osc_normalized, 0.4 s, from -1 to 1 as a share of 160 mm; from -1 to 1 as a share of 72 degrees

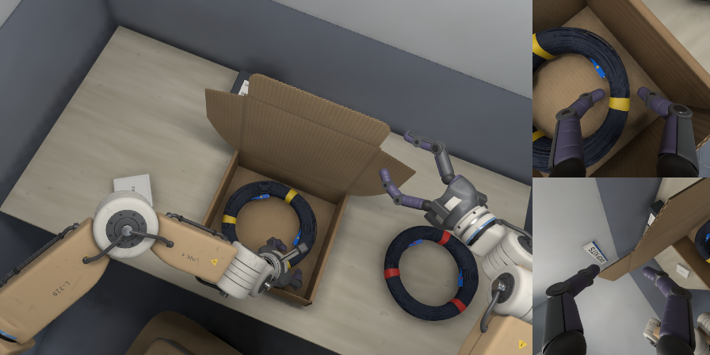R 652 -100 1191, 40 87 -30, -57 -3 -82, 63, tips 0 -40 146, 0 40 146. L 479 -43 845, 44 -23 -87, -46 -89 0, 48, tips 0 32 146, 0 -32 147. Base. Camera 253 -13 1864, 34 11 -93, 53 -85 9

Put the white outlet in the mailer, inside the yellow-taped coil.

[-0.003, -0.001, 0.001, 0.000, 0.000, 0.000, -0.01, 0.000, 0.000, 0.000, 0.000, 0.000, 0.000, -0.011, 0.138, 0.483, -0.001, 0.005, 0.055, 0.08, 0.000, 0.037, 0.003, 0.000, -0.031, 0.001, 0.000, 0.000, 0.000]
